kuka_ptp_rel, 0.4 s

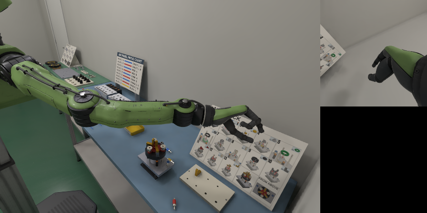R joints 13 80 41 -13 45, 384 -924 375, 12 -81 -57, 65 -37 67, 14, tips 15 26 124, 16 68 126, 6 44 74, -10 40 66. Torso joints 790. Base. Camera -121 -944 678, 71 53 -47, 60 -80 3

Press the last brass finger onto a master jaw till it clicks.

PTP_REL {A1 3.52, A2 -2.99, A3 -2.74, A4 -3.83, A5 2.27}
GRIP(14.2)
